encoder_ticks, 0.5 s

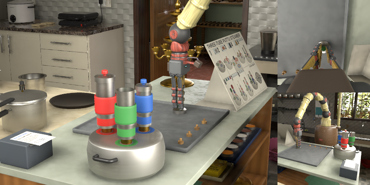R joints 8 29 36 79 0 36 -9, 629 -83 46, -1 0 -100, 1 -100 0, 16. Torso joints 307. Base. Camera -153 1505 571, 50 -82 -26, -85 -52 -1
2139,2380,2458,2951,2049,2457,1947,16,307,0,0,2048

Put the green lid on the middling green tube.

2095,2310,2445,2994,2049,2497,1990,10,308,0,0,2048
